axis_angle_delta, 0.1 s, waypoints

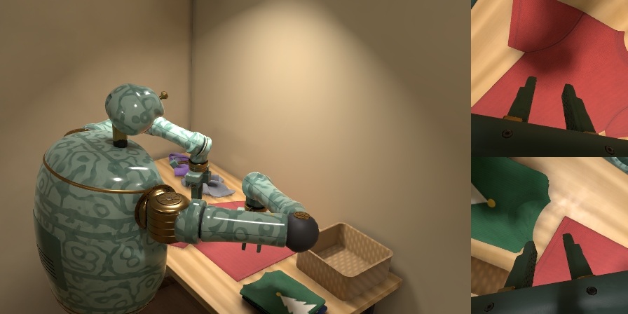R 398 -197 151, -2 0 -100, -64 76 2, 35. L 429 131 153, 0 0 -100, 84 55 0, 35. Base. Camera -495 -1105 1041, 60 68 -42, 77 -64 6

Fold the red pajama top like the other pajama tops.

right position: -0.1 1.4 -2.3; rotation: 0.04 0.01 1.00 12.5
left position: -2.2 0.2 -2.3; rotation: 0.00 0.01 -1.00 8.1
base: 0.0 0.0 0.0
